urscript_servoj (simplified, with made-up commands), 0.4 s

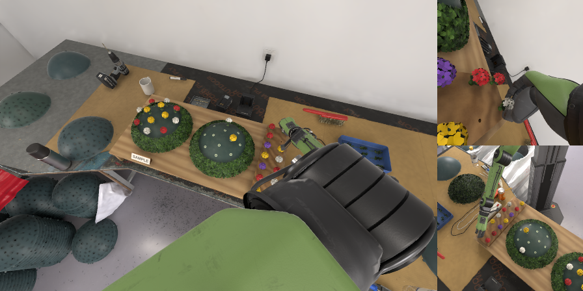R joints -4 42 45 1 27, 375 -635 155, 14 -42 -90, 95 -21 24, 24, tips 15 27 125, 24 66 126, 6 66 125, -10 40 64. Torso joints 925. Head -33 60. Camera 106 -37 940, 42 -27 -87, -54 -84 0
servoj([-0.0746, 0.7297, 0.7776, 0.0237, 0.4770])
rq_move(191)
set_thumb([0.015, 0.027, 0.125])
set_index([0.024, 0.066, 0.126])
set_middle([0.006, 0.066, 0.125])
set_ring([-0.010, 0.040, 0.064])
set_torso([0.925])
set_head([-0.5743, 1.0464])

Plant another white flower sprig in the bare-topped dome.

servoj([-0.1955, 0.8020, 1.0039, -0.0996, 0.5408])
rq_move(200)
set_thumb([0.015, 0.029, 0.125])
set_index([0.023, 0.065, 0.125])
set_middle([0.006, 0.065, 0.125])
set_head([-0.5719, 1.0471])
